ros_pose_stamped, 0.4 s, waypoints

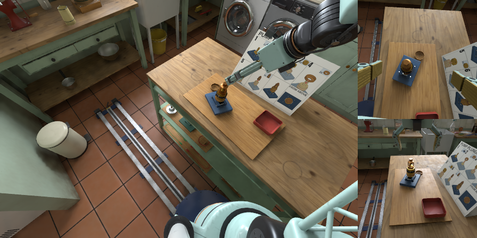R 631 167 1082, 31 38 -87, 82 -58 3, 176. Camera 41 235 1578, 46 19 -87, 38 -93 0
pose: {position: {x: 0.6309, y: 0.1668, z: 1.0824}, orientation: {x: -0.857, y: -0.449, z: -0.231, w: 0.101}}
gripper: {position: 0.1759}

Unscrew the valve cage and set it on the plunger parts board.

pose: {position: {x: 0.6288, y: 0.2022, z: 1.0849}, orientation: {x: -0.880, y: -0.447, z: -0.149, w: 0.065}}
gripper: {position: 0.1760}
